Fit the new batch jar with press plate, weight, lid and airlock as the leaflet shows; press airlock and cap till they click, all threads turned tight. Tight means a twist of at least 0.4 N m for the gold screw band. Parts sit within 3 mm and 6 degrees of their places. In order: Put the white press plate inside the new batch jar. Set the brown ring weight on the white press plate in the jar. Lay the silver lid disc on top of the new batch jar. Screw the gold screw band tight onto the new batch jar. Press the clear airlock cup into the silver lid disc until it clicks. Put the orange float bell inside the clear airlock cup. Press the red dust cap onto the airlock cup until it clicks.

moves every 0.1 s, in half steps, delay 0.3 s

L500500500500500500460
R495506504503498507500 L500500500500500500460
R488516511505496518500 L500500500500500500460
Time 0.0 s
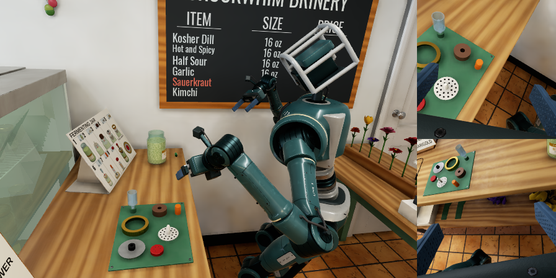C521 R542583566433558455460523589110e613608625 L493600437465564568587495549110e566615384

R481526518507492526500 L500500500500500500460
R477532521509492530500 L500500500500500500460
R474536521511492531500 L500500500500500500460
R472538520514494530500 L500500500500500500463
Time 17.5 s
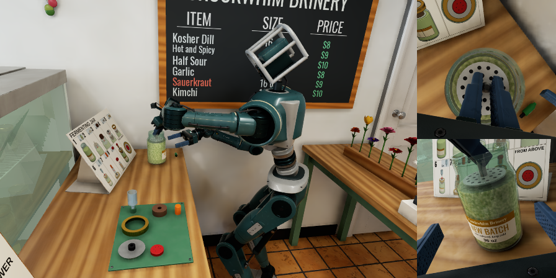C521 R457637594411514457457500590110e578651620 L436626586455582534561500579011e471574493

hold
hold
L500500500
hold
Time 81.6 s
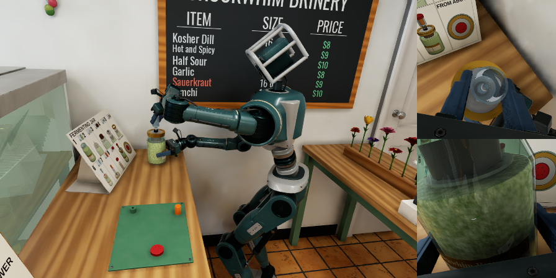C521 R434648584410513457457500590100e558643614 L436608586453580537562500579035e472566491

L501504498498500499500
L500504500
hold
hold
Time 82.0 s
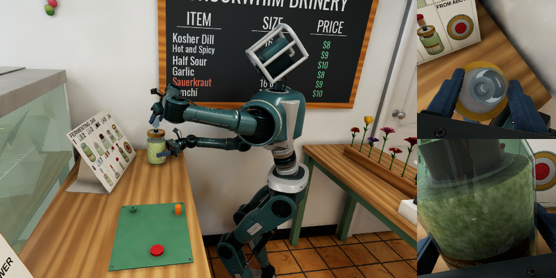C521 R434648584410513457457500590100e558643614 L436607586453580537562500579052e472566491

hold
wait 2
L507486493e503488492
L517470485e505476484
L521458478
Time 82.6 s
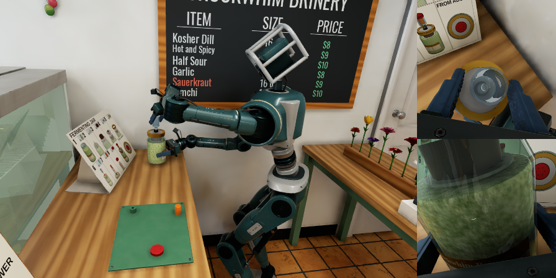C521 R434648584411513457457500590100e558643614 L436608586453581536562500579052e472566491

L521458471500500500492
L513472451
L502490427498498499500
L497506410499496497500
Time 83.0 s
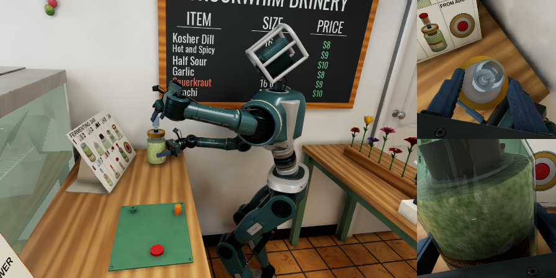C521 R434648584411513457457500590100e558643614 L440601582453581537562500579052e474562487

L498518401499496497500
L501528396498496499500
L503532397498496499500
L506534399
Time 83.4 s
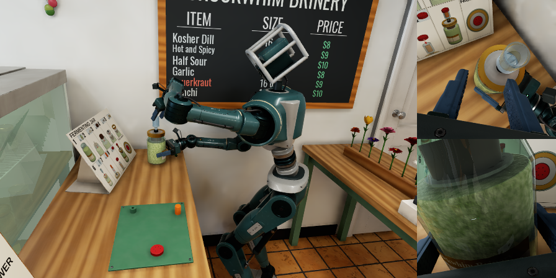C521 R434648584411513457457500590100e558643614 L441599568453581536561500580044e476563475

L509536398498496496500
L514538399
L517540401498496499500
L523540403498496499500
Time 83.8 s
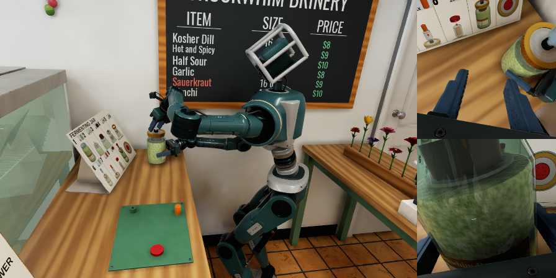C521 R434648584411513457457500590100e558643614 L442606543453581534558500581044e488571450

L526542405498496499500
L531544405498496499500
L534544408499496497500
L538542410499496497500e603522453
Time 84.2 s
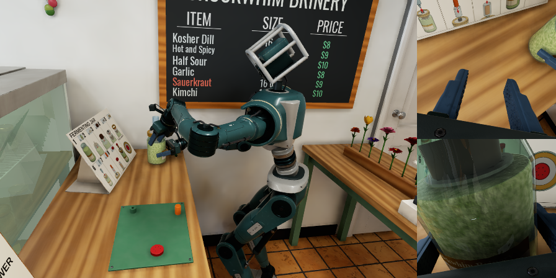C521 R434648584411513457457500590100e558643614 L447615521453582532556500583044e505577433

L542544410498496499500e609524461
L544544414498496499500e611522470
L548544416499496497500
L554546418499496497500
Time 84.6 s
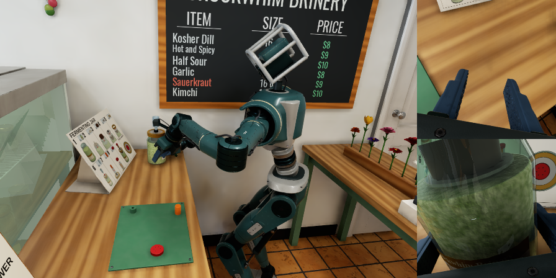C521 R434648584411513457457500590100e558644614 L453623503453583530554500584044e521580424

L555546419498496499500
L555544426498496499500e605500507
L553540434e594500514
L540532450499498497500e569496512
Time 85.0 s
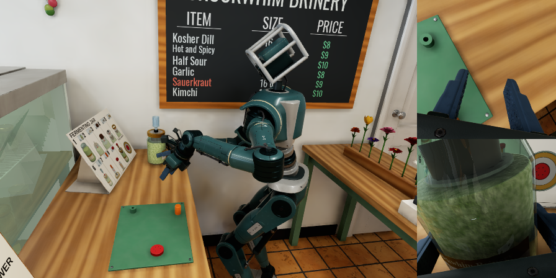C521 R434648584411513457457500590100e558643614 L464633485453583529551500586044e547583419

L526524467e542496509
L513512484
hold
hold
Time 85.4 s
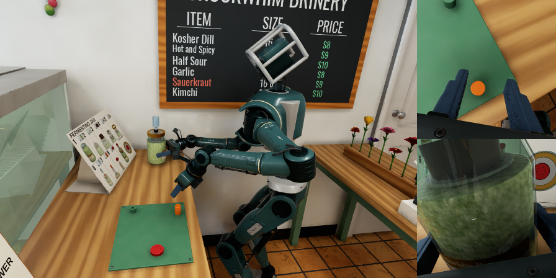C521 R434648584411513457457500590100e558644614 L476642471453584527549500587044e567583422

hold
L494512506500504500500
L490526508500508500500
L487538508500510500500
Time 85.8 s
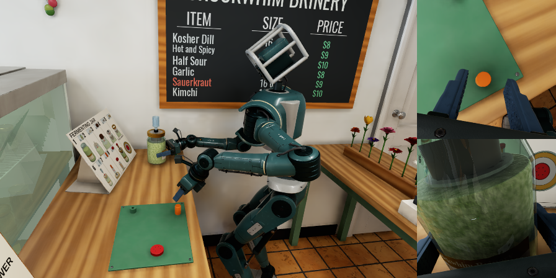C521 R434648584411513457457500590100e558644614 L477643469453584527549500587044e570583422

L489544510500510500500
L494540506500508500500
L497530501e488510500
L500516500
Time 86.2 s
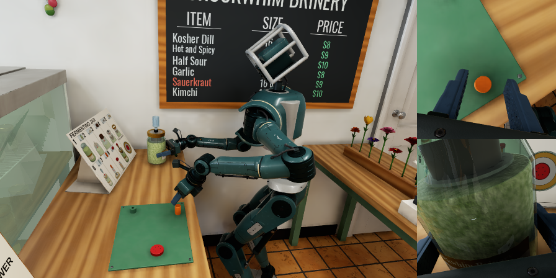C521 R434648584411513457457500590100e558644614 L475651470455584530555500584044e564583421

hold
hold
L498500499500500500497
hold
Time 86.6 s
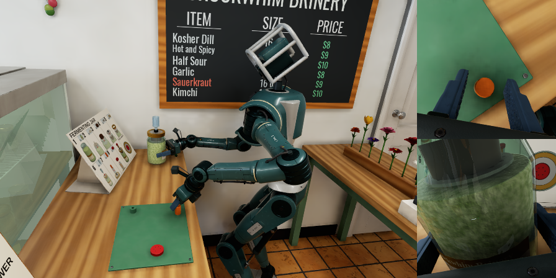C521 R434648584411513457457500590100e558643614 L475655471456584531557500582044e562584421

L500500500500500500497
hold
L500500500500500500497
hold
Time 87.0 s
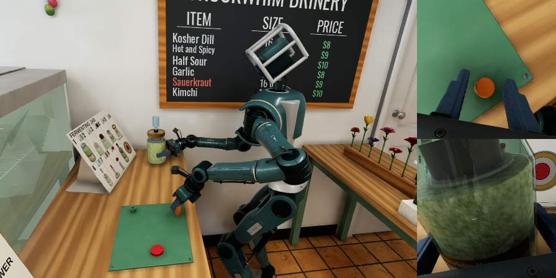C521 R434648584411513457457500590100e558643614 L475655471456584531557500582038e562584421

L500500500500500500497
hold
L499500502498500499497
hold
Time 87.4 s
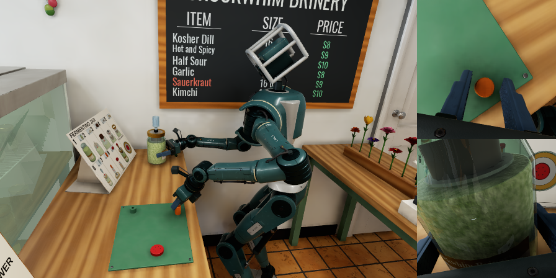C521 R434648584411513457457500590100e558643614 L475655471455584531557500582032e562584421

L497500501500500500497
hold
L500502500500500500497
hold
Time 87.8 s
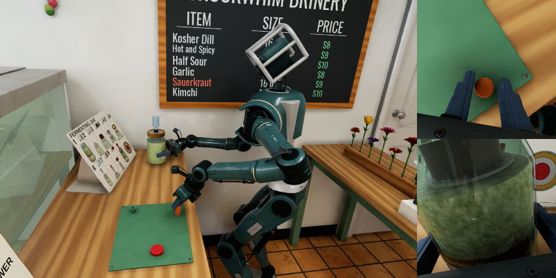C521 R434648584411513457457500590100e558643613 L475655471456584530557500582026e562584421

L500500500500500500497
hold
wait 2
L498484503
L495466508
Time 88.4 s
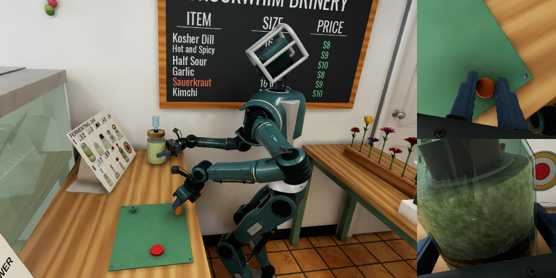C521 R434648584411513457457500590100e558643614 L475655471456584530557500582023e562584421

L485450526
L473440545
L465436561500502500500e439508494
L462438569
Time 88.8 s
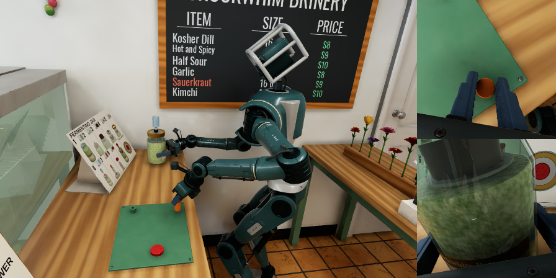C521 R434648584411513457457500590100e558643614 L474650472456584530556500583023e562584421

L461438575500502500500
L460442576
L461446577
L463446578500502500500
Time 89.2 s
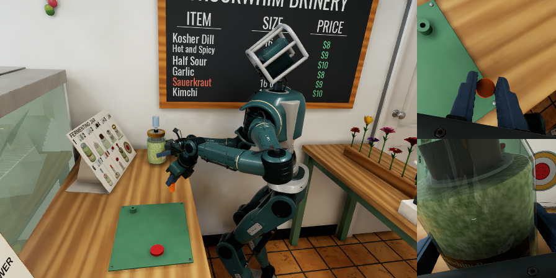C521 R434648584411513457457500590100e558644614 L465634487456584531557500582023e544584419

L465448580
L467450583
L467450583500502500500
L468450585
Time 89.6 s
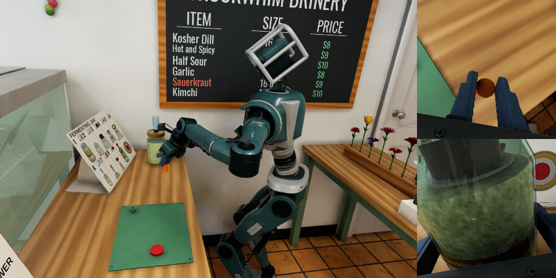C521 R434648584411513457457500590100e558644614 L458623502456584531558500581023e527582422

L470452586502502501500e417466561
L472452587
L473454588
L475456589500502500500
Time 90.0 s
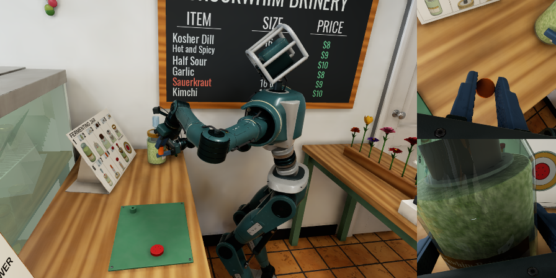C521 R434648584411513457457500590100e558644614 L450611523457584532559500581023e501574436

L477456590
L478458591500502500500
L482458593
L482460593e465462590
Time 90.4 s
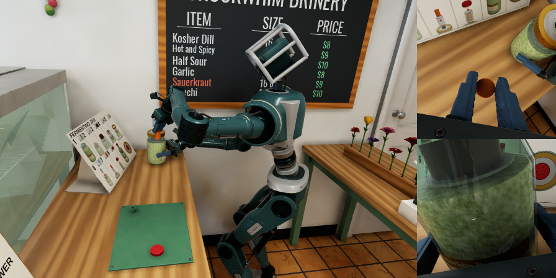C521 R434648584410513457457500590100e558643614 L445601542457584532560500580023e486567453

L485464596502502501500
L488468595
L487476592
L490484584499502502500
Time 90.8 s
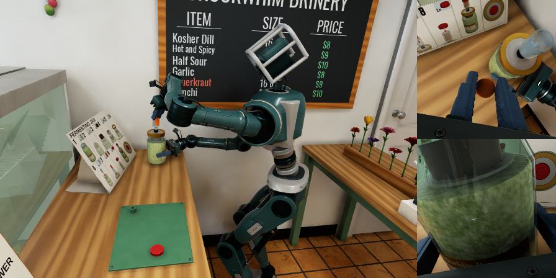C521 R434648584410513457457500590100e558643614 L441593560457584533560500580023e479561467

L493496565
L497506541
L498506518
L498502506
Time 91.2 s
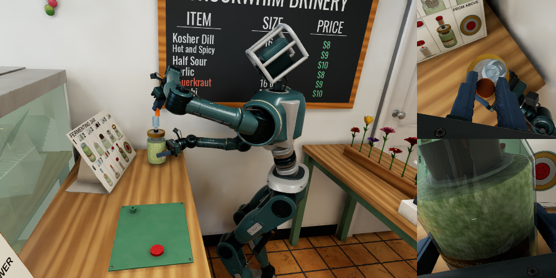C521 R434648584411513457457500590100e558643613 L439588580458585533562500579023e475556487

hold
hold
L491504506501500498496
L482506512501500498509
L484510513
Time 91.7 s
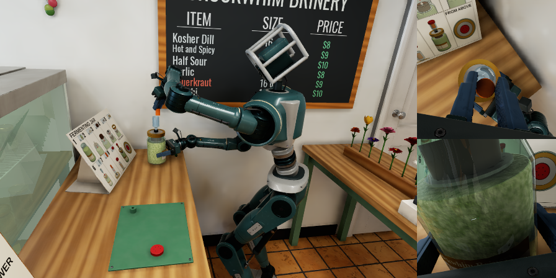C521 R434648584411513457457500590100e558643614 L439589583457584533562500579023e475556492

L490512508
L493520503
L497526501
L500528500
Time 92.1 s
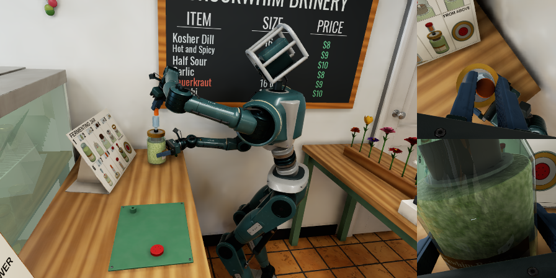C521 R434648584411513457457500590100e558643613 L436590586458584533562500579023e474558495

L500526500
L500520500
L498514499
hold
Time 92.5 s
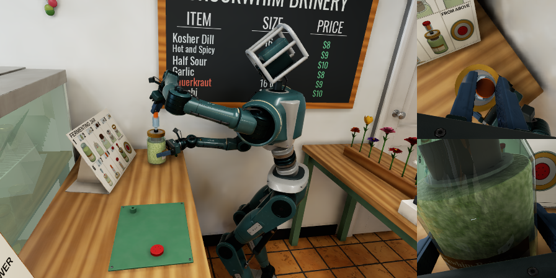C521 R434648584411513457457500590100e558643614 L436595586458584533562500579023e474559494

L499504502
hold
hold
L500500500
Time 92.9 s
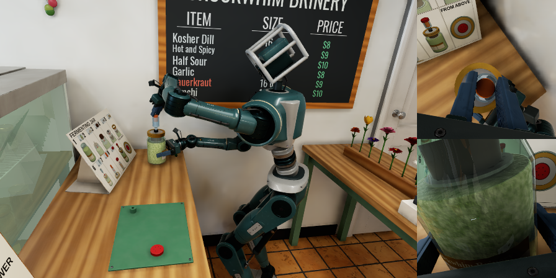C521 R434648584411513457457500590100e558643614 L436598585458584533562500579023e473561494

L500500500500500500510
hold
hold
hold
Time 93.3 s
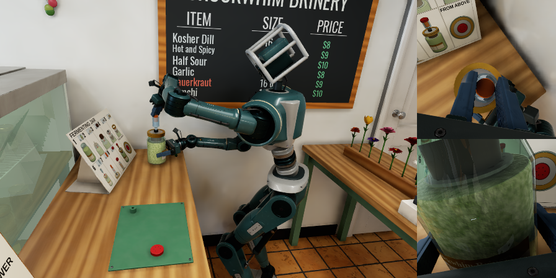C521 R434648584411513457457500590100e558643614 L436598586458584533562500579029e473561494

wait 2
L499488497500498500500
L499476490500496500529
L505478467500492500500e506482473
L508492441500486500500
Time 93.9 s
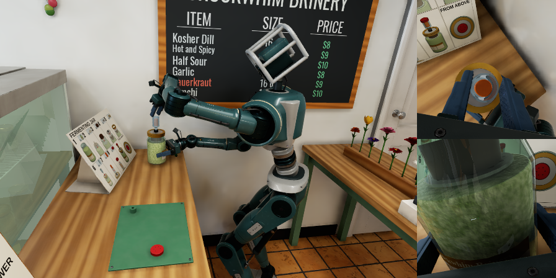C521 R434648584411513457457500590100e558643614 L436597585458584533561500579033e473560494

L512506417500480500500
L513516403499478502500
L515524397499476502500
L516528396500474500500
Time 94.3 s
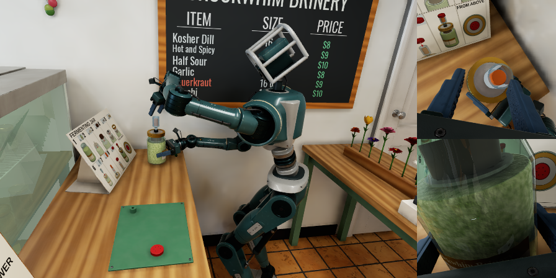C521 R434648584411513457457500590100e558643613 L437594576455584530555499584056e474558488

L516530396500474500500
L516530398500476500500
L515532400500476500500e536520423
L515534397498474499500e540520428
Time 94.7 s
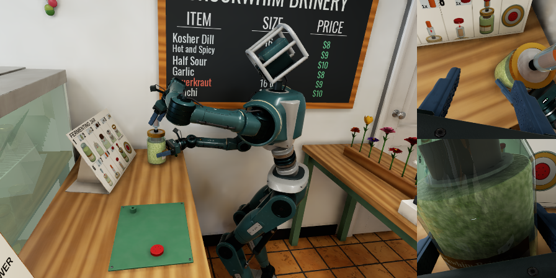C521 R434648584411513457457500590100e558643614 L441600551448583520536500593062e480562466

L516534398498474499500e544524429
L516534398500476500500
L515536400499476502500
L516538398497474501500
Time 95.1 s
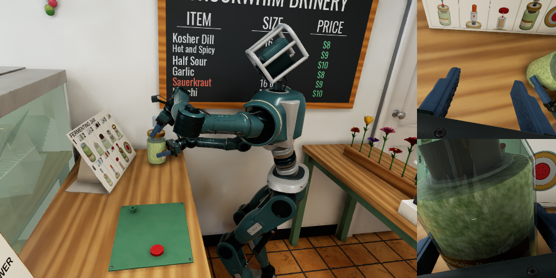C521 R434648584411513457457500590100e558643614 L445606531446583512521499598062e486566453

L517536401498474499500
L515536400500476500500
L516536398500476500500
L518536399499476502500
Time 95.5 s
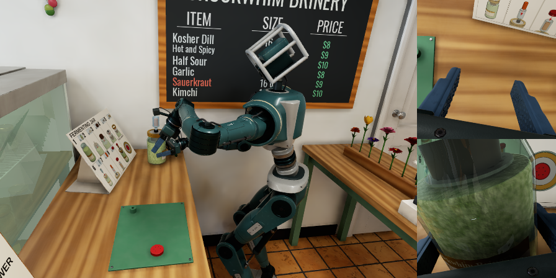C521 R434648584411513457457500590100e558643614 L449614509444583501502500600062e498573438

L517538401499476502500
L517538401500474500500e585528469
L517538401498474499500e581526474
L517538401497476501500e583522480
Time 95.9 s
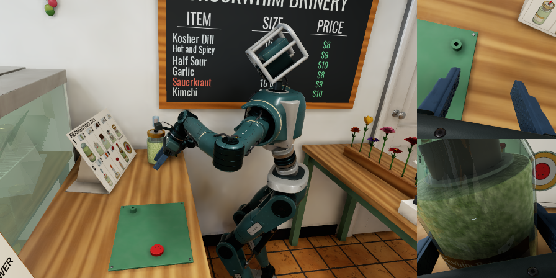C521 R434648584411513457457500590100e558643614 L453622487444582491484499599062e516580427

L517538401499476502500
L517538401499474502500
L517538401499474502500
L520540401500476500500e562508500
